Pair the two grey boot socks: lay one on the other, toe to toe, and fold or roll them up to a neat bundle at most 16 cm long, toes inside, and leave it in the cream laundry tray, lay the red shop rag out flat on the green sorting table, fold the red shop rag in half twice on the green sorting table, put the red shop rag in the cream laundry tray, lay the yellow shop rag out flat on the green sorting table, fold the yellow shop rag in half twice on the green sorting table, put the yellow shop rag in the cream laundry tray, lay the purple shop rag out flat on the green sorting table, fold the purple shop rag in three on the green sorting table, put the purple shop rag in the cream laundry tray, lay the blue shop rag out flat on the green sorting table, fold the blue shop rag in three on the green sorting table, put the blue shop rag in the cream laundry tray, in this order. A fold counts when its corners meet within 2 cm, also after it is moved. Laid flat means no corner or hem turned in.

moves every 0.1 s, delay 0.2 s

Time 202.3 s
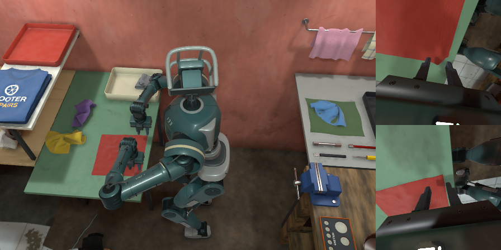C552 R433856517500600501600500493038e453822585 L429856462500600500600500492038e425781388

R494513499 L492513510
R497512499 L496511506
R499510500 L498510503
R500509500 L500509501
R500506500 L500506500
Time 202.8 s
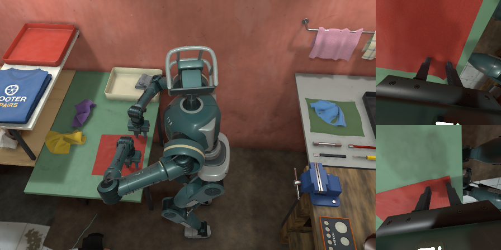C552 R430863516500600501600500493038e454824585 L425863468500600500600500492038e421786396

R500503501 L500503501
R499502504 L499502504
R499502507 L499502507
R498502511 L499502510e496499510
R498502513 L498502512
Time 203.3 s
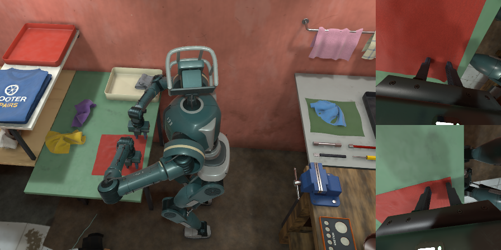C552 R430865517500600501600500493038e456825585 L424865469500600500600500492038e421787397

R498502516 L497502516
R498502518 L497502518
R497502521 L497502520
R497502521 L498502520
R498502514 L498502513
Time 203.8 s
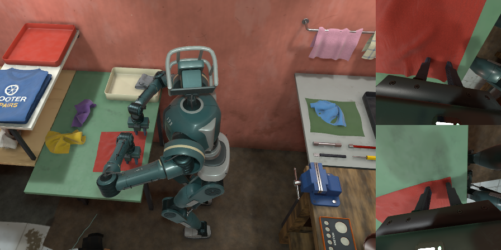C552 R429865525500600500600500493038e459822591 L423865476500600500600500492038e419788404

R500502506500500500500 L499502505
hold
R500502501
R501502501 L501502500
R509502500 L509502499
R517502499 L518502497
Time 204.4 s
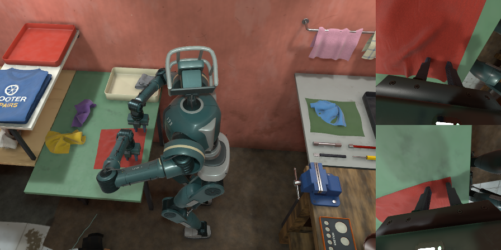C552 R428865529500600500600500493038e462820595 L423865481500600500600500492038e417788409

R520502498 L522502496
R519502498 L521502497
R517502498 L519502497
R515502499e504499504 L517502497
R513502499 L513502498e499498502
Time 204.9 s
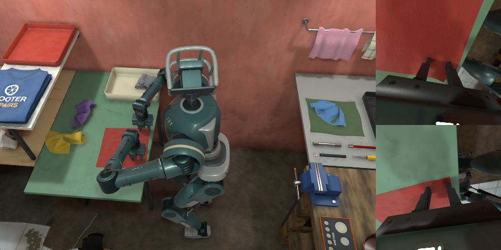C552 R435865529499600500600501493037e465821596 L430865480500600500600500492038e417789408

R510502499 L511502498e499498501
R507502499 L508502498
R505501500 L505501499
R503495500 L502497499
R501488500 L501493499
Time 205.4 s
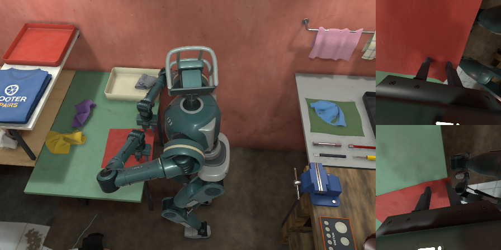C552 R440865528499600500600501493037e466821597 L437865479500600500600500492038e417789409

R498483498 L500491499
R493484497 L501493498
R483486492 L500495495
R472488486 L500496492
R462489480 L500497490
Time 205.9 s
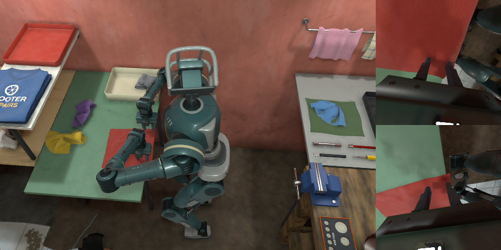C552 R440859527500600500600500493038e464820596 L437862479500600500600500492038e417788408

R457491478 L500499490
R455492477 L500499491
R457494477 L500499492
R461497479
R466501481500500501500e480493477 L500500498
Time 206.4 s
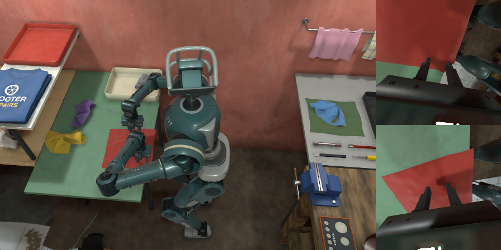C552 R420854517500600500600500493038e449820583 L437860474500600500600500492038e418786403

R469506482e484494479
R471509482
R472513482
R475514483
R485510490
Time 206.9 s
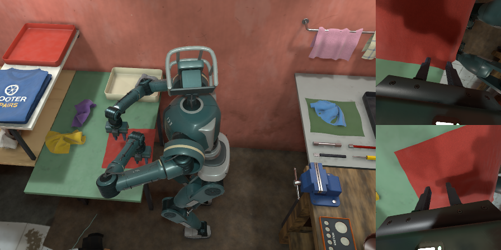C552 R402855506500600500600500493038e439817569 L437860473500600500600500492038e419786402

R495504497
hold
hold
L500502499499500493500
R500500500 L500504498499500485500
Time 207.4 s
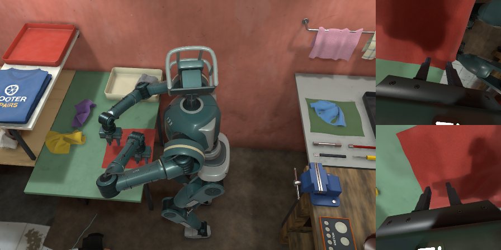C552 R396859502500600500600500493038e436817563 L438860473500600500600500492038e419786402

L500505498499500482500
L500504499499500484500
L500505499499500490500
L500506499
L503505499500500499500
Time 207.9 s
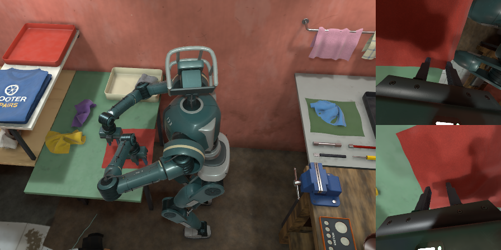C552 R396859502500600500600500493038e436817563 L437862472522598498597478492038e420789400

L507503500
L511503499
L515503498
L514503498
L511503499
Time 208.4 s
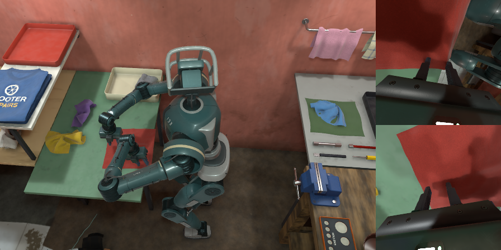C552 R396859502500600500600500493038e436817563 L439863472525597498596475492038e420790400

L507503499
hold
hold
hold
hold
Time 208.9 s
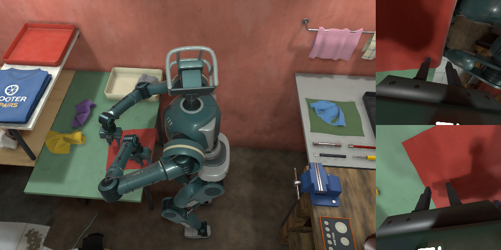C552 R396859502500600500600500493038e436817563 L443863471525597498596475492038e420791400

R500504500 L502505499500500506500e498495503
R500508500 L501507499501500513500e498496505
R500510500 L501507500501500516500e497497506
R500509499 L501506500501500515500
R499509499 L500505500501500510500
R499509500 L500503500501500505500
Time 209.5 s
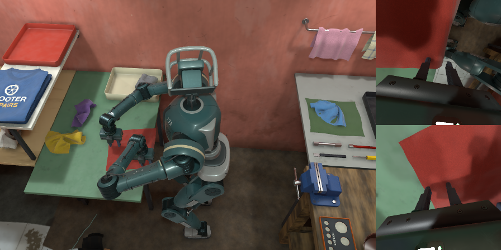C552 R396862502500600500600500493038e437818563 L444864471507600499599493492038e419789402

R499506500
R499504500500501500500 L499502500
R497502500500502500500 L496502499500501500500
R495501501500502500500 L493502498500502500500
R492501501500502500500 L490502497500502499500
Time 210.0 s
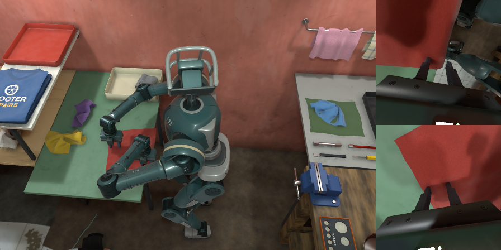C552 R395865502500600500600500492037e437819562 L443865471500600500600500492038e419789403

R490501501500502500500 L487502497500502499500
R489501501500502500500 L485502497500502500500
R488501501500502500500 L485502497500502500500
R488501501500502500500 L485502497500502500500
R489501501500502500500 L485502496500502501500
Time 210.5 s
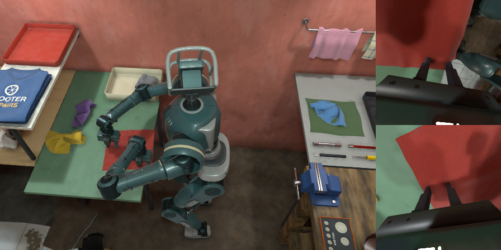C552 R391865502500600500599500489038e436819561 L438865470500600500599500487038e420788401

R490501501500503500500 L486502496500502501500
R491501501 L487502496500502500500
R490500500500502500500 L486502496500502500500
R490500500500503500500 L486502496500503501500
R489501500500503500500 L486502495
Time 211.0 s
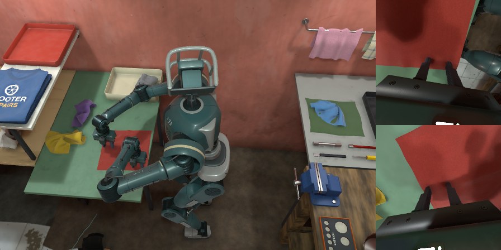C552 R386865503500600500599500485037e435817558 L431865468501600500599499484038e421786398

R490500501500502500500 L487502495500502501500
R493500501 L491502497
hold
hold
hold
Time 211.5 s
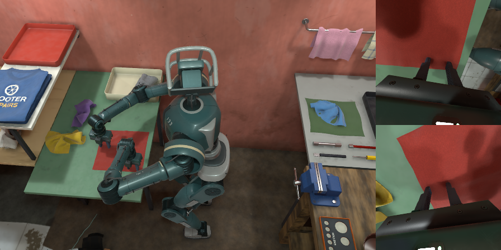C552 R381865503500600500598500481037e433816556 L426865467500600500598500480038e421785395

R500494500 L499496500
R500487500e497492504 L499489500
R500482503500499500500 L499483499500499500500e500486498
R500480507500498500500 L498480498500498500500e501485496
R499478516500497500500 L497478496500497500500
R498477524500496500500 L496477494500496500500
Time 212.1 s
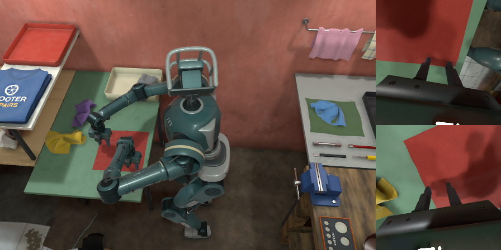C552 R381860504500600500598500482038e432813557 L425860466500600500598500481038e422782395

R499483524500495500500 L496482494500495500500
R499488519500496500500 L496487495500496500500
R499494510 L498494497500498500500
R499498504500499500500 L499498499500499500500
R500500500
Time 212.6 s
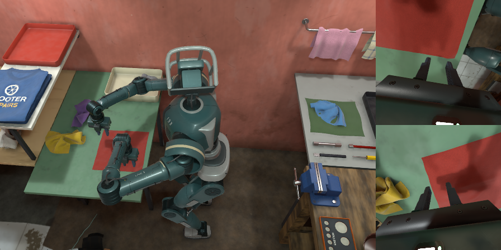C552 R380850514499600500599501489038e433809565 L423850464500600500599500488038e424777391

L500500500
hold
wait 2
R518503503 L504503501
R536507505500499500500 L507506502500499501500
R545508507500499501500 L509507503
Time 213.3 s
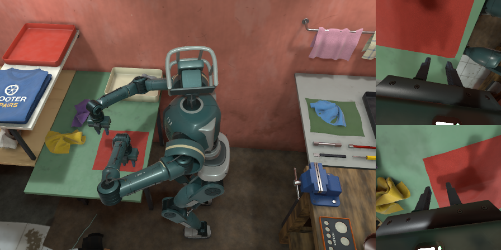C552 R380850514499600500599501490038e433809565 L423850463500600500599500489038e424777390

R544508507500499501500 L508507503500499501500
R544508506e520510524 L508508502500498501500
R544508506500499500500 L509507502
R545508506 L509507503500499501500
R545508507501499500500 L508507503
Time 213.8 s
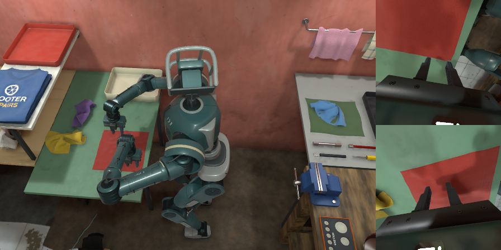C552 R401854517498600500600502491038e443816578 L427854465498600500600502491038e423779392

R544508507501498500500 L508507502500499501500
R543508506500498501500 L509507502
R543508506 L509507503500499501500
R541507506 L508507503
R526504504 L504505501501499500500
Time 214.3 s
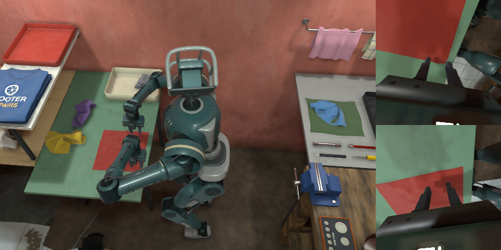C552 R425858521496600501600504494038e454821588 L432857466497600500600503492038e422781394

R509502501 L501502500501499500500
Re498497501
R500500500500499500500
hold
R500500500500500500500
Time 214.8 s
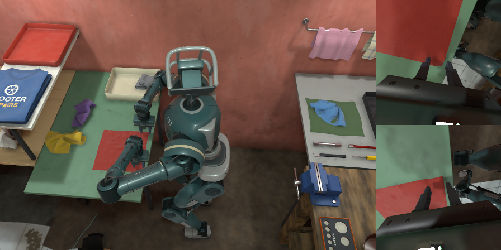C552 R436860522496600501600504494038e460822592 L434859467496600501600504494038e421783395

R499501500 L500501500
R499508500 L500507500
R500514499 L500514500
R500514500 L500514500
R500510500500500500497 L500511500499500500497e498502504
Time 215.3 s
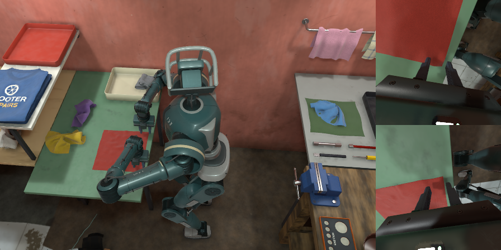C552 R436861523496600501600504495038e460822592 L434860467496600501600504494038e421784396

R500506500 L500507500
R499504500500500500494 L499503500500500501495
R498503500 L498503500
R495503500500500501494 L495503500500500501494
R494503501500500502500 L493503500
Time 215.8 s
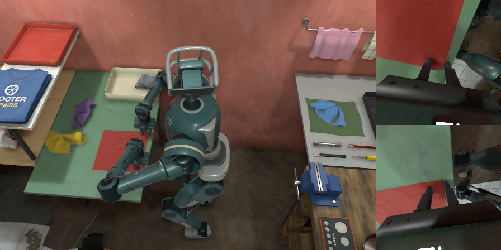C552 R437865522496600501600504495031e462823592 L435865467496600500600504494030e421786397

R495503501500500502495 L493503500500499502494
R493503501 L492503500
R493503501500501502494 L494502500500500502495
R493503501500501503500 L493503500500500503500
R495503501500500503495 L494503500500500503495
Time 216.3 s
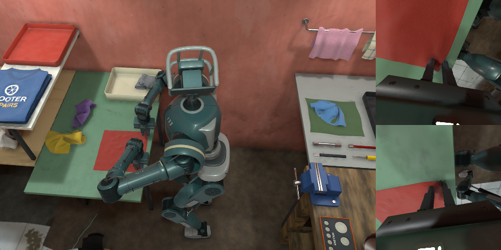C552 R436865523495600500600505496021e461823592 L433865467496600500600504494020e421786397

R494503501500500503500 L493503500500499503500
R494503501500500503497 L493503500500499503496
R493503501500501504500 L492503500500499504500
R495503500501500504500 L495503500500500504500
L495503500
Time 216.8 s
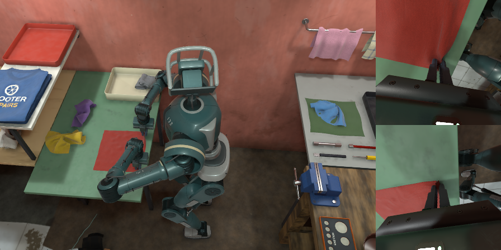C552 R434865523491600500600509495007e461823592 L431865467492600501599508494007e421785397

R495503500500500502495 L496503500500500502500
hold
R496503501
hold
hold
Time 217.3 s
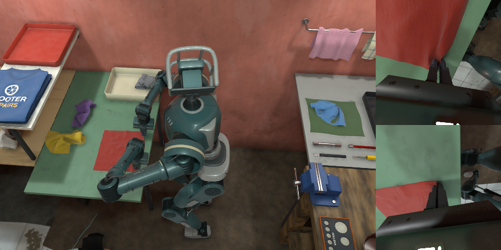C552 R433865523488599501599512496003e462823592 L431865467488599501599512493007e421785397

R494494501500501499500 L494494500500499499500
R490484501500501497500 L491484500500499497500
R490478500500500496500 L490478500500500496495
R491477501500500496500 L490477500500500496500
R489479501500500495500 L488479501499500495500
R487480501500500495500e485488496 L487480501499500495500
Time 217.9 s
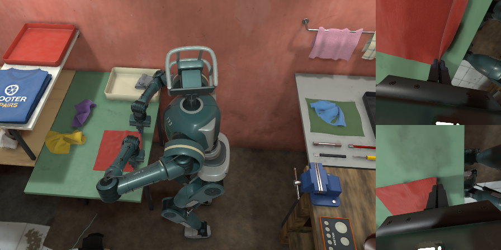C552 R429858523492600501600508495002e458821591 L427858467493600501600507494002e421782395

R486481501500500495500e484483498 L486481501500500495500
R485482501500500495500e483479499 L485482501500500495500
R483483501500499494500e483476499 L484484501500500495500
R481485501499499494500e485477498 L482485501500500494500
R480487501499500495500e486477497 L480487500500500494500
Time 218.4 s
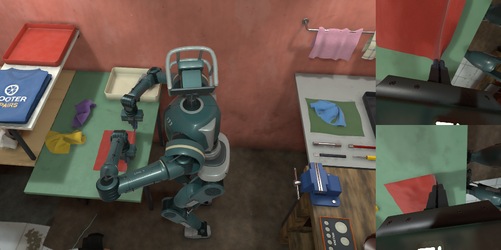C552 R422848523501600501600499495002e450814589 L420848467502600500600498494002e422776394

R479490501500500495500e486479495 L479489501499500495500
R478493502500500495500e487481494 L478494501499501495500
R477497502500500494500e488483493 L478497501500500495500
R476499501500500494500e488483492 L477499501500500494500
R476499501500500495500e487484489 L477500501500500494500
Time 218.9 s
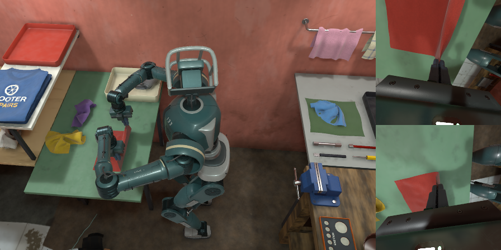C552 R411842524512599500599488495002e443802587 L409842468512599499599488494002e421775396

R476502502499500495500e489491488 L477503501500500495500
R477504501499500495500e489497485 L478505501499500495500
R478509501500500495500e489500483 L479509501499500495500
R479512501500500495500 L480513501500500494500
R480514501500500495500 L481514501500500495500
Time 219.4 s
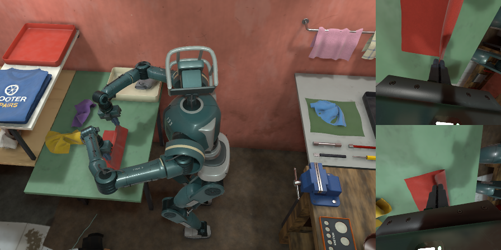C552 R398843524522598499597478495002e436796581 L396843468522598499597478494002e419777402

R482516501500500495500 L482516501499500495500
R483518501500500495500 L484517501499500495500
R484519501500500495500 L486519501500500494500
R486520501500500494500 L487520501500500494500
R488521501499500494500 L488521500500500495500
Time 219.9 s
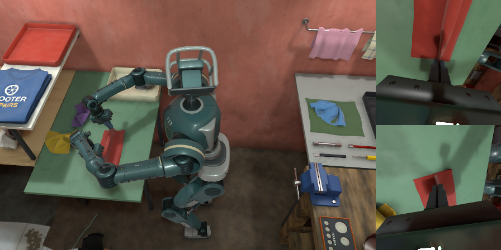C552 R388852525532595499595468495002e431798570 L387851469532595499595468494002e416784411

R490522500499501494500 L490522500499500495500
R492521500500500495500 L493521500499500494500
R495513500500500497500 L497513501
L499505500
R500502501
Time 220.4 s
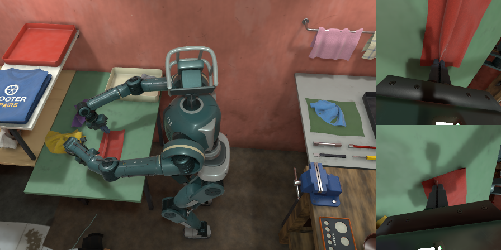C552 R383862525542591498591458495002e428801557 L381862469542591498590458494002e416793424

hold
hold
hold
hold
R499500501500500500510 L498498501500500499510
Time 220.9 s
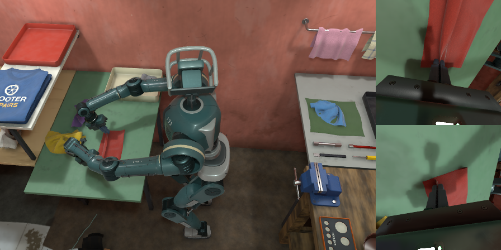C552 R382862525542591498591458495002e428801555 L381863469542591498591458494002e416794425

R497499501500500500518 L496497501500500499518
R496497501 L495497501500500500500
R495495500500500500518 L495497500500500500515
R495495500 L496497500
R495497500500500500512 L496497500499500500512
R495497500 L495497500
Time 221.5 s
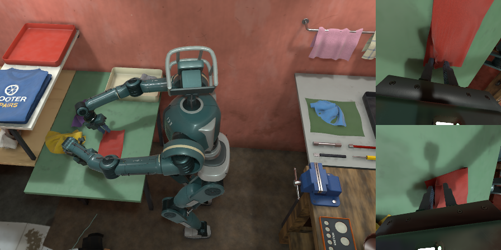C552 R381861525542591498591458495029e427800553 L379861469542591498590458494029e416793428

R495496500500500501507 L495497501500500501507
R493495500501500502500 L494495501501500502500
R491493501501500504500 L491493501500500505500
R488490501500500507500 L487490500500500508500
R485487502500500510500 L485487501501500509500e497484494
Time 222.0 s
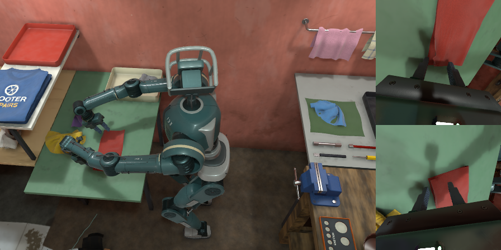C552 R378859525541591498591459495046e426798549 L377859469541591498591459494046e416793430

R487485501501500511500 L487484501501500511500e497480486
R492484499501500512500 L491483500501500512500e498480478
R502482497501500514500 L500482497501500514500e500480464
R511480495501500515500e512494542 L508480494501500515500
R521479491501500515500e514492541 L517478491501500515500
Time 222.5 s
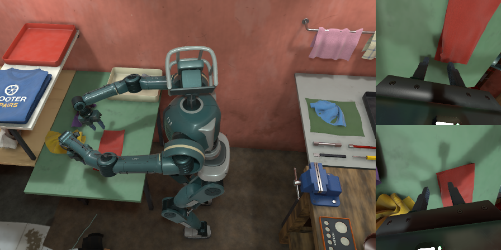C552 R372852525524597499597476495046e426795557 L371852469524597499597476494046e415785424

R525480489500500514500e514495534 L521479490501500514500
R518488492500500509500e509497520 L516487494501500509500
R507496497e503500506 L507495498
Re500500500
hold
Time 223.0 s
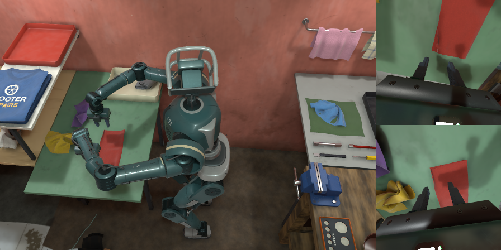C552 R381842522499600500600501494046e432792575 L378842466499600500600501494046e419774403

hold
hold
R500500500
L503505501500500500491
L508513502
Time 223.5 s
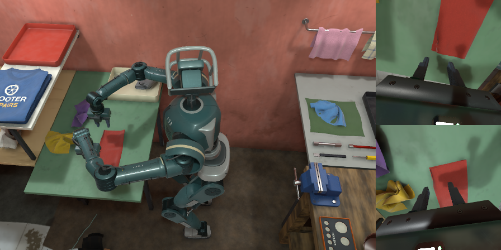C552 R381843522500600500600500494046e432792575 L378842465500600500600500494046e419774403

L510519502500500500486
L510520501
L509518501500500500491
L508518501
L505518501500500500491
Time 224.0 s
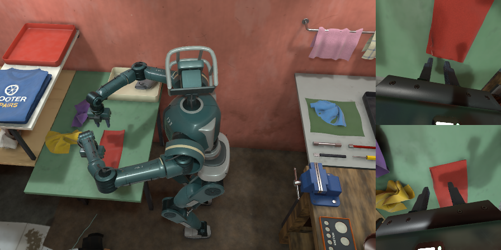C552 R381843522500600500600500495046e432792575 L382850466500600500600500494023e419777403

L504517501
L502517501
L501517501
L500517500
L500514500
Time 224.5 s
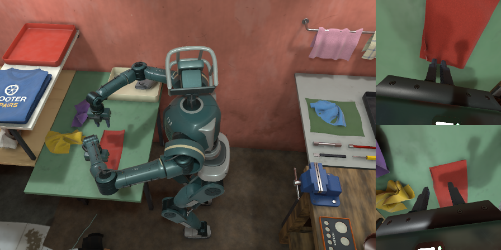C552 R381843522500600500600500495046e432792575 L385859467500600500600500494010e418782403

L499509500500500500508
L497504500
L495501500500500500511
L495500500
L495500500500500500508e499497503
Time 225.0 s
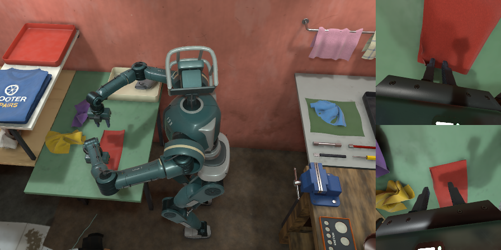C552 R381842522500600500600500495046e432792575 L384864467500600500600500494022e418785404

L496501500
L496501500500500500508
L495500501
L495501501500500500508
L495501501
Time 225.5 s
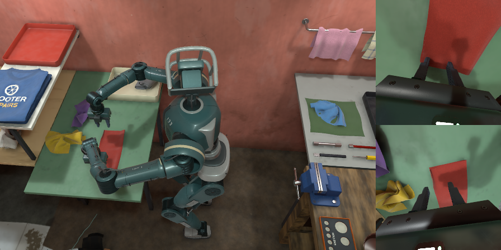C552 R381843522500600500600500495046e432792575 L382864467500600500600500494042e418784406

L495500500500500500508
L495501500
L496501500500500500508
L496500500
L496498500
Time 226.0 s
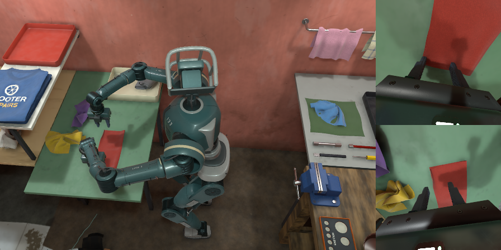C552 R381843522500600500600500495046e432792575 L379864467500600500600500494062e417785407

L498493501
L499486501
L500480500
L500476498
L500473494
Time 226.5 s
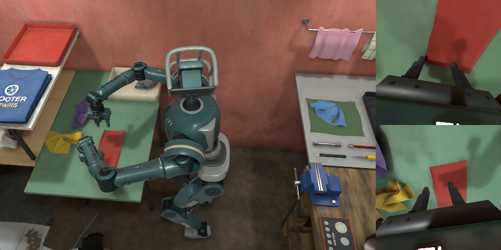C552 R381843522500600500600500495046e432792575 L378860468500600500600500494066e417784407

L500470488e504481487
L500465483
L500471483
L501486491
hold
